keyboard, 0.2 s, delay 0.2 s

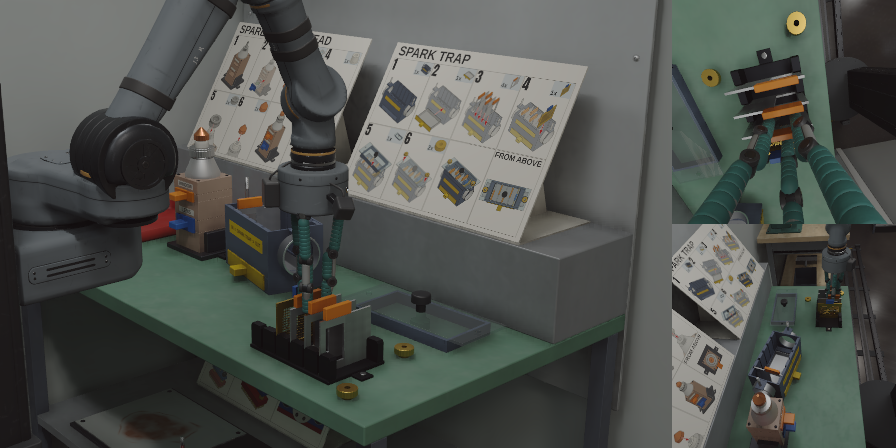R -30 530 1394, 0 100 -1, -31 -1 -95, 25. Camera 625, 0 29 96, 100 -1 0

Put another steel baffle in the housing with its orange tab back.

> x25
